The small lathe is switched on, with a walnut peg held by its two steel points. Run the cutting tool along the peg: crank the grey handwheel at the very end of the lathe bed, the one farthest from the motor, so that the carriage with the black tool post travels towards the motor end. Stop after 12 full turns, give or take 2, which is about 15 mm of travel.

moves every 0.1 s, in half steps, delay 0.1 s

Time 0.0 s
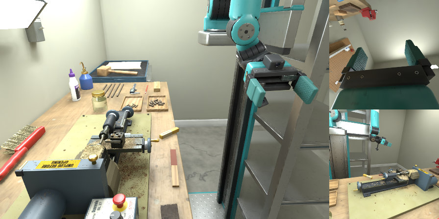C524 R563536346505529404600495504094e551446397

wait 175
R500500500498490533500e489506499
R500500500495480567500e484506496
R498500501495472592500e489506499
R502500499494468605500e498502501
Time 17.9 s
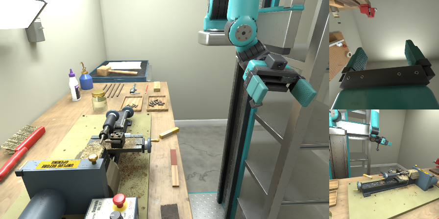C524 R562536346505529404598517510094e549447397

R502500499493466607500e501500498
R502500499495468607500
R487502507500474585500e488492501
R470504518508484554500e460494504
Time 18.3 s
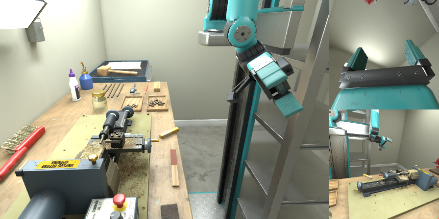C524 R563536346505529404556578527094e550447397

R446508531515492533500e431496512
R442506538518490528500e423488520
R433506544521488532500e419482530
R431506545521486532500
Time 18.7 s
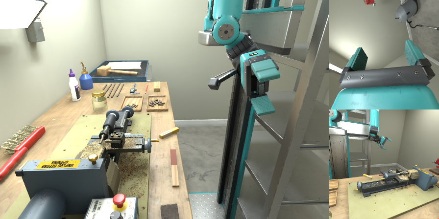C524 R554538352503539408526589538094e539445399

R430506547519486532500
R426504550519486532500
R427504552519486532500
R426500550519486532500
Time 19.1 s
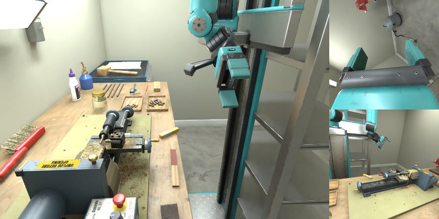C524 R539539362502552414501586552094e525441406

R423500553517486535500
R423498553515486535500
R421496554515488535500
R423494551515488535500
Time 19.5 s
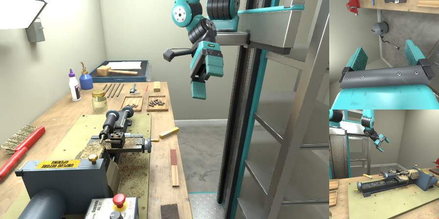C524 R524539372497561421476576560094e514435417

R424494551515486535500
R423496551514486536500
R425496553514486536500
R427498554514486536500
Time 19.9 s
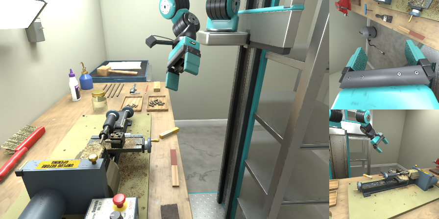C524 R506537384486567427449558564094e505429431

R430500556515486533500
R432504557515486533500
R437506558515486535500
R442510556517486533500
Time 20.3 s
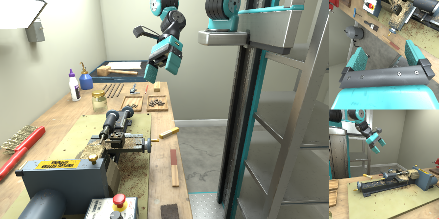C524 R494537394478570432433540563094e500428439

R445512558519486532500
R447516559519488532500
R452518560521488534500
R458520559521486532500
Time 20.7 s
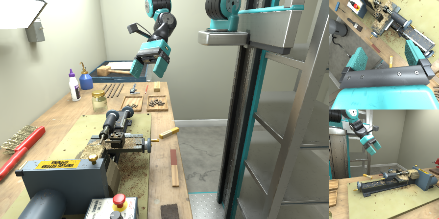C524 R481540408467572439419512558094e493430449

R463522555523486531500
R465526555524488529500
R472528551526488528500
R474528552528490528500
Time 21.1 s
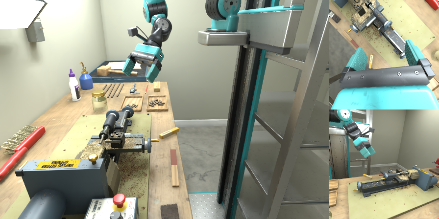C524 R474544418458573446415488551094e489433453

R478530551528490528500
R482532548529490525500
R484536548531490523500
R487538547533490522500
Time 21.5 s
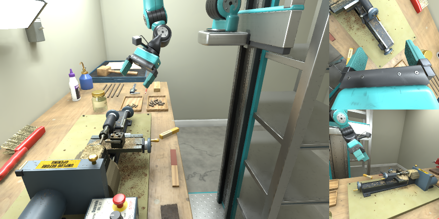C524 R469552430446573458416460537094e483440455

R489540546534490520500
R491542544534490518500
R493544543535490516500
R491548546537490515500
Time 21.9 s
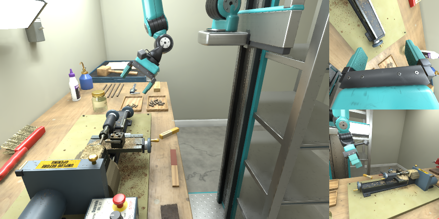C524 R467559437440574469420444521094e481446452

R492546539535488514500
R491544537532490510500
R491538536529492509500
R491532527527494507500
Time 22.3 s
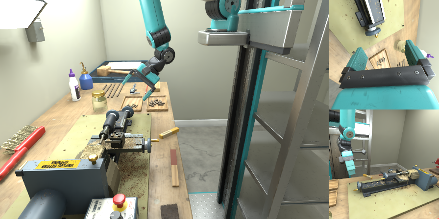C524 R465568446435574482425434500094e480457442

R492520519518498506500
hold
hold
hold
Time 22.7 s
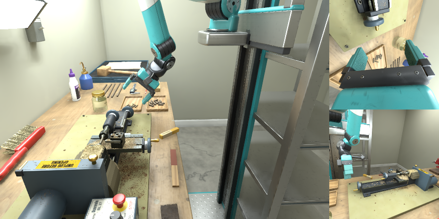C524 R464573450433573489428432488094e481466434

hold
hold
hold
hold
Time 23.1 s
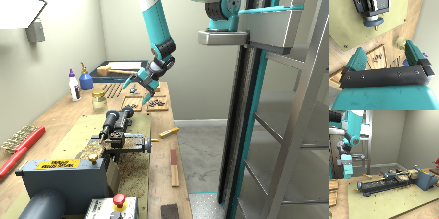C524 R464573450432573490428432489094e481466433

hold
hold
hold
hold
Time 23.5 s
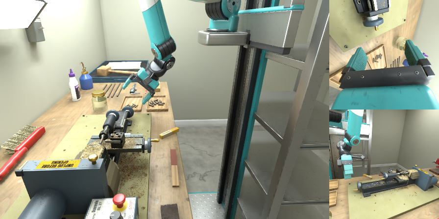C524 R464573450432573490428432489094e481466433

hold
hold
hold
hold
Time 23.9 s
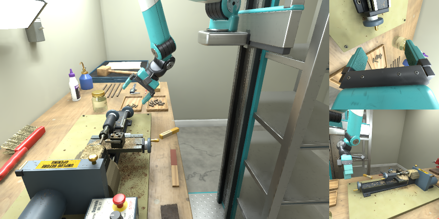C524 R464573450432573490428432489094e481466433

hold
hold
hold
hold
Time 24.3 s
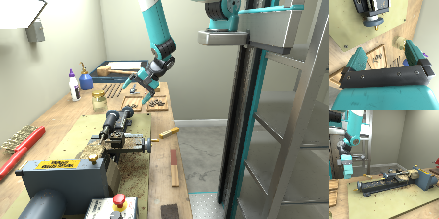C524 R464573450432573490428432489094e481466433

hold
hold
hold
hold
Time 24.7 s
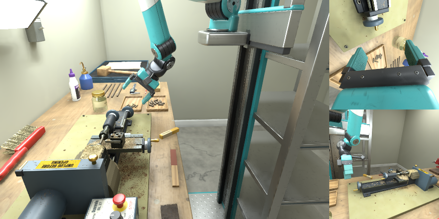C524 R464573450432573490428432489094e481466433

hold
hold
hold
hold
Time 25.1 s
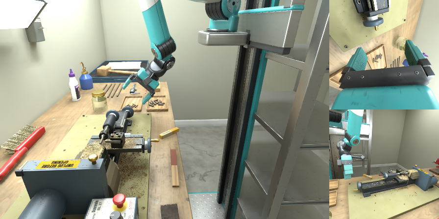C524 R464573450432573490428432489094e481466433

hold
hold
hold
hold
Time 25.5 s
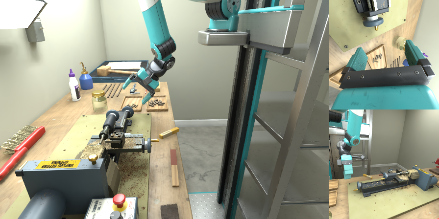C524 R464573450432573490428432489094e481466433

hold
R489504499503502487486
R477508492503504472472
R474508486501502465500
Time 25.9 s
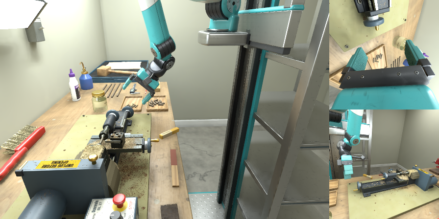C524 R463573450436577492424436489083e480459440

R479510483503502464479
R480510489503502464500
R483512490503502464486
R486514493503504464500
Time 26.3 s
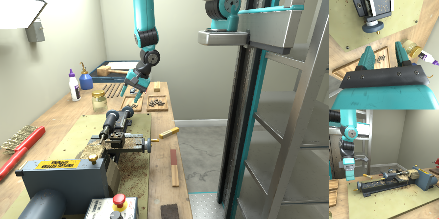C524 R458576447457590495410457490041e479452448

R490518492503504464486
R490520494503504464500
R493524496503504464500
R495530495503504464500
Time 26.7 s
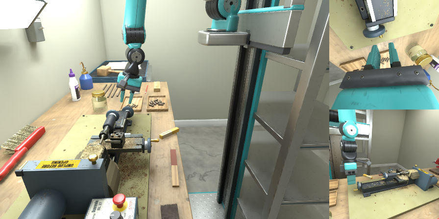C524 R456579446478597497403477491024e478453450

R499534496503502466500
R499538498503502479500
R498542499
R498540501
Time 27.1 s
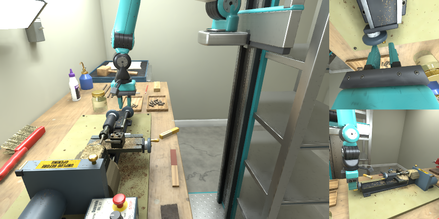C524 R455586445499600500400499493024e475460451

R498532501
R498518501
R500508500
hold
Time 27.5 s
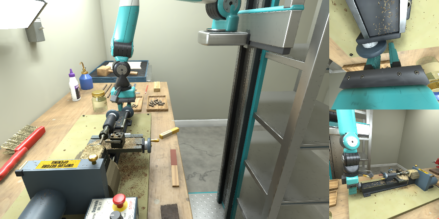C524 R455593445500600500400500493024e474467451

hold
hold
hold
hold
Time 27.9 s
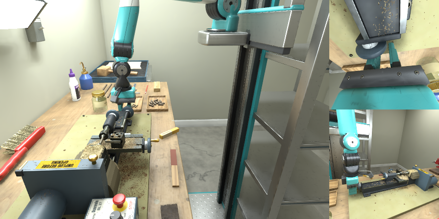C524 R455593445500600500400500493024e474467451

R500500500500500500497
R500500500500500500496
hold
R500500500500500500497
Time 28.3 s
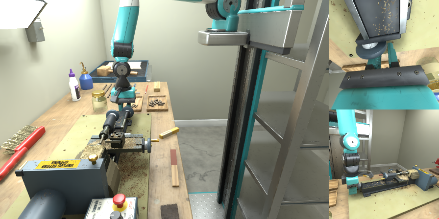C524 R455593445500600500400500493020e474467451

hold
R500500500500500500497
hold
R500498500500500500497
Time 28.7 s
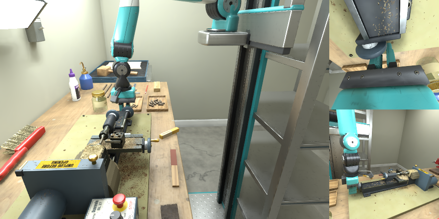C524 R455593445500600500400500493014e474467451

hold
R500500500500500500497
hold
hold
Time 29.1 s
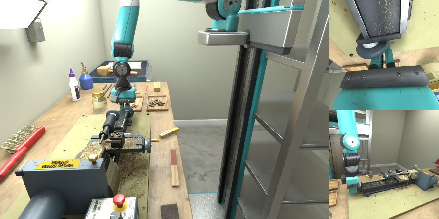C524 R455593445500600500400500493009e474467451

R502502499
R515508500
R532512502
R548506502
